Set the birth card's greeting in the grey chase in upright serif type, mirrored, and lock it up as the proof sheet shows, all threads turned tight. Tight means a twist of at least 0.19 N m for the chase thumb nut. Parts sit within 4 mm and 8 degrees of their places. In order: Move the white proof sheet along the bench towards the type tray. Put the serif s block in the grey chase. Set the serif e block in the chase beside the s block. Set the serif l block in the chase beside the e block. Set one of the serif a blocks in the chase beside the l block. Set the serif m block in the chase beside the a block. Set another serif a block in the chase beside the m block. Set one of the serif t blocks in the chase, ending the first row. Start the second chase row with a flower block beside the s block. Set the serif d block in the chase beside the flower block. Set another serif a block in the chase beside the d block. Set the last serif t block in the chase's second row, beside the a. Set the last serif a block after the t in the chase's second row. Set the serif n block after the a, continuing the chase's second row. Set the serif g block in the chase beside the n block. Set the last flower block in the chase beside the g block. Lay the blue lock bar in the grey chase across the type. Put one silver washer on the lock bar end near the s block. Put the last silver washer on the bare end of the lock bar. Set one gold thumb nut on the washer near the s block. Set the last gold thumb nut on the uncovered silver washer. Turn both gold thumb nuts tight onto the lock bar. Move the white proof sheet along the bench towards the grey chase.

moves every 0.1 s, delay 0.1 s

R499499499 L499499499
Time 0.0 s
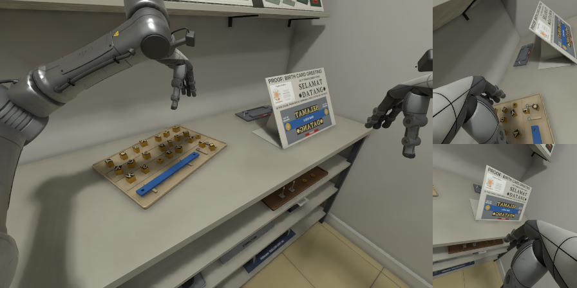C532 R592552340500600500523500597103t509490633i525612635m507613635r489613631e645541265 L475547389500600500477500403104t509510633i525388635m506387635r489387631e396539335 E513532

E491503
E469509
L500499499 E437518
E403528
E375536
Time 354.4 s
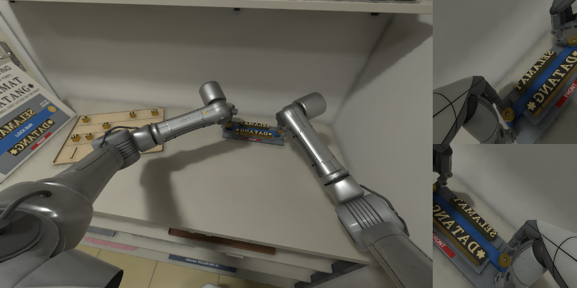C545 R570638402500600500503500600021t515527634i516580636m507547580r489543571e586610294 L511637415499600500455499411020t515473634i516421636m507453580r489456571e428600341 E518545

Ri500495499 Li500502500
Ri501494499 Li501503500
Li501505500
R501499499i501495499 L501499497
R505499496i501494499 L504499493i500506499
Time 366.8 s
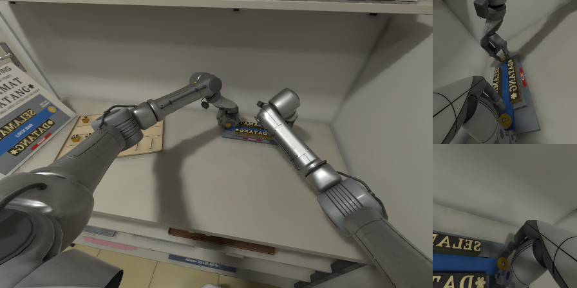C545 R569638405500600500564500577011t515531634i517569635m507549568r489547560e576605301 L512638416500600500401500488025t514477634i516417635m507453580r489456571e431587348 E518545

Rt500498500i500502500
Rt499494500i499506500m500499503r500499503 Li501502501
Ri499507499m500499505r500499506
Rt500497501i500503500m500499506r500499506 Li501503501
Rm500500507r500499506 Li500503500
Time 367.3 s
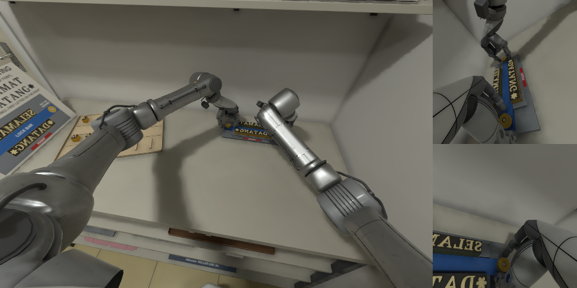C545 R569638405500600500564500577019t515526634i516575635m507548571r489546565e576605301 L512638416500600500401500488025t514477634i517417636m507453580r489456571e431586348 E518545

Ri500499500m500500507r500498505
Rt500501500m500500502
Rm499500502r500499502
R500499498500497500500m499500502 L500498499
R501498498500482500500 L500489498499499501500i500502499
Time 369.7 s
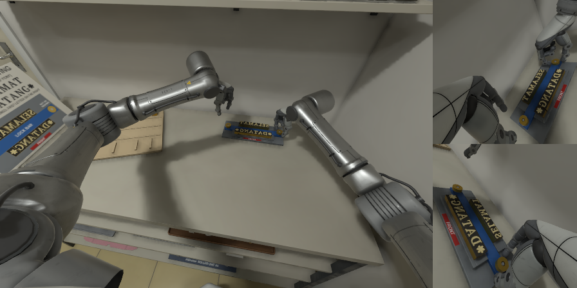C545 R569637405500600500471500596018t515527634i516575635m507547580r489544571e595601296 L507614413500600500437500423023t514477634i517421635m507453580r489456571e417582346 E518545

hold
R501499499t501503500i500498500
Rt501505500i500496500
hold
Rt501504500i500496500
Rt500499500i500496500
Ri500496500
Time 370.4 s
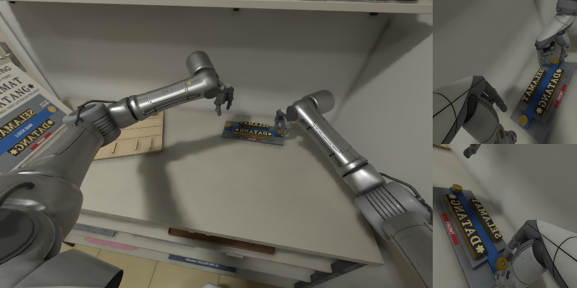C545 R569638405500600500471500596013t515530634i517572635m507547580r489544571e595601296 L507614413500600500437500423023t514477634i517421635m507453580r489456571e417582346 E518545

Ri500496500
Rt501509498i501492498
R501499498t502524493i503480492m500500497r500500497
Rt503527491i504476490
R500498498500504500500t502526491i504476490m500500496r500500497
R500498499500507500500t502526491i504475490m500500497r500500497
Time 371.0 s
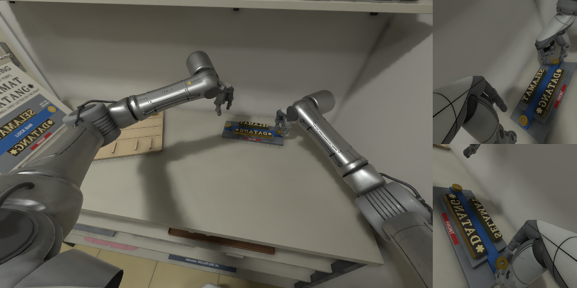C545 R569638405500600500471500596008t516533634i517568635m507547578r489544568e595601296 L507614413500600500437500423023t514477634i517421635m507453580r489456571e417582346 E518545

R500498499500508500500t503526491i505474490m500500497r500500497
R500498498500509500500t503529489i505473489m500500497r500500497
R500499498500509500500t502526490i504476490m500500497r500501497
R498499498500509500500t503526490i500474489m500500497r500501497
R499498498500509500500t503530488i503470487m500500497r500501497
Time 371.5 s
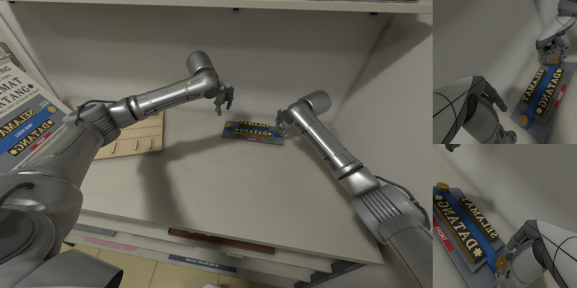C545 R569638405500600500487500599008t516533634i519567635m507547573r489544564e594603296 L507614413500600500437500423023t514477634i517421635m507453580r489456571e417582346 E518545

R499498499500508500500t502525491i500474489m500500497
R497499498500508500500t504529488i498470485m500500497r500501498
R499499498500509499500t504530488i504472487m500501497
R499499499500509500500t503522492i504479492r500501499
R499499499500509500500t504526490i504475490r500501499
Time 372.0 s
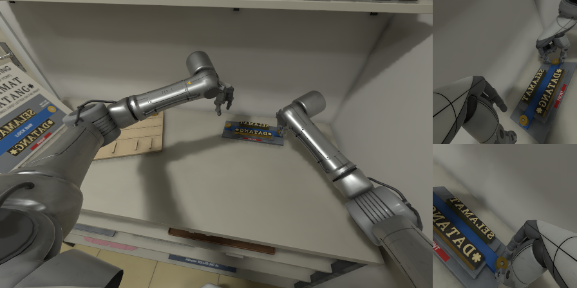C545 R570638405500600500503500600008t516533634i519567635m507548568r489546560e591605296 L507614413500600500437500423023t514477634i517421635m507453580r489456571e417582346 E518545

R499499499500508500500t504531488i503471487
R499499498500508500500t505535485i504467484
R498499498500509500500t506539482i503464481
R498499499500509500500t506542479i506461478e494497504
R499498499500509500500t507542478
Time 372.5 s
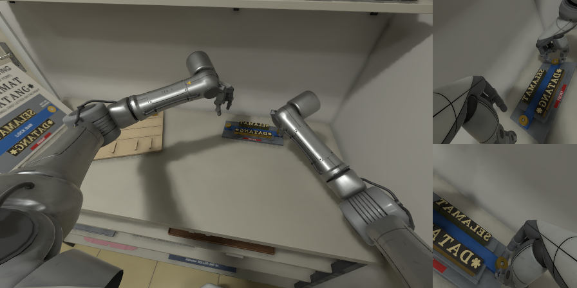C545 R569638405500600500519500598008t516533634i517566635m507548567r489546560e588606296 L507614413500600500437500423023t514477634i517421635m507453580r489456571e417582346 E518545

R499498498500509500500t507542478
R499499499500509500500t507542479
R499499499500509500500t506541479 L500499499
R499498499500509500500t506542479
R499498499500508500500t506541479
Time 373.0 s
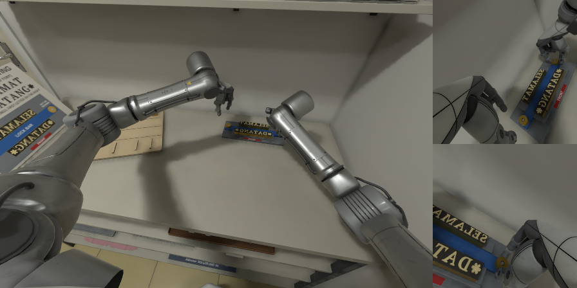C545 R569638405500600500535500594007t516534634i518567635m507548567r489546560e585606297 L507615413500600500437500423023t514477634i517421635m507453580r489456571e417582346 E518545

R499499499500506500500t506542479
Rt506542479
Rt506542479
Rt506542479
Rt505532486i505469485
Rt501512497i501489497
Rt500499500i500501500
hold
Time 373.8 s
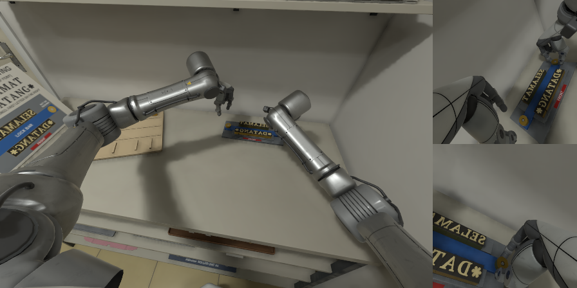C545 R569638405500600500541500591009t516533634i517567635m507548567r489546560e583606298 L507615413500600500437500423023t514477634i517421635m507453580r489456571e417582346 E518545

Ri500501500
Rt500500499
Rt500498500i500502500
Rt499494500i500506500m500499504r500499503
Ri499507500m500499506r500498505
Rt499497500i499504500m500500506r500499507
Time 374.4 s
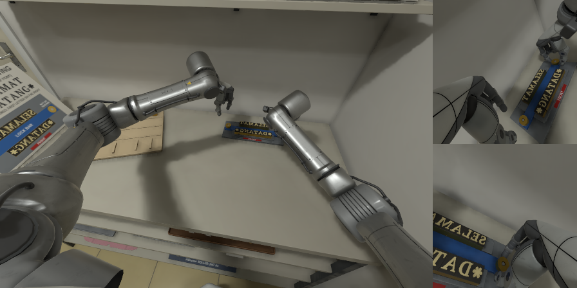C545 R569638405500600500541500591016t515528634i517573635m507548570r489546561e583606298 L507615413500600500437500423023t514477634i517421635m507453580r489456571e418582346 E518545

Ri499500500m500500507r500499506
Rt500501500m500500506r500499506
Rm500500502
Rm500500502r500499503
R500498499500497500500m500500502
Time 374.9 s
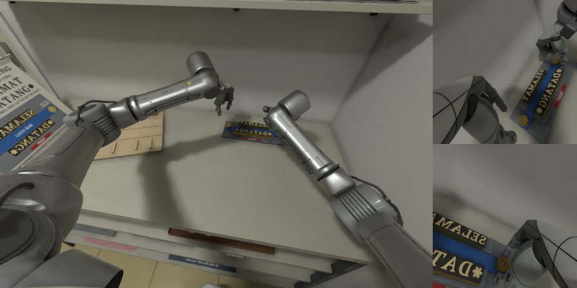C545 R569638405500600500541500591018t515527634i516575635m507547577r489544570e583606298 L507615413500600500437500423023t514477634i517421635m507453580r489456571e418582346 E518545

R501498499500485500500
R501499499501474500500
R502500498501480500500m500500501
R501499498
hold
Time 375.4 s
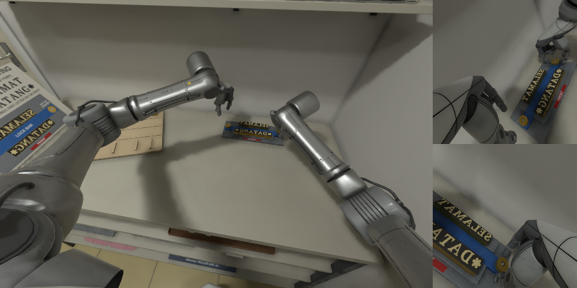C545 R569638405500600500515499599018t515527634i516575635m507547580r489543571e588606296 L507615413500600500437500423023t514477634i517421635m507453580r489456571e417582346 E518545

hold
Rt500501500i500499500
R502499498500499500500t501504500i500496500
hold
Rt501504500i500495500
